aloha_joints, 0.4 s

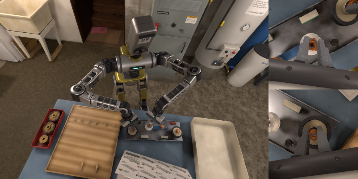R joints 102 42 -101 108 -100 65 44, 497 -117 83, 38 19 -90, 44 -90 0, 17. L joints 112 23 -114 96 -78 50 16, 494 5 89, 25 -34 -91, -81 -59 0, 18. Torso joints 361. Base. Camera 776 -221 1014, -53 17 -83, 23 97 5
[1.950, 0.405, -1.982, 1.682, -1.360, 0.872, 0.277, 0.16, 1.777, 0.737, -1.768, 1.892, -1.740, 1.133, 0.761, 0.15, 0.361, 0.000, 0.000, 0.000]

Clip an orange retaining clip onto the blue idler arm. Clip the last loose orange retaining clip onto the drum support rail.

[1.911, 0.388, -2.007, 1.668, -1.397, 0.834, 0.290, 0.00, 1.783, 0.734, -1.772, 1.884, -1.726, 1.133, 0.752, 0.00, 0.361, 0.000, 0.000, 0.000]
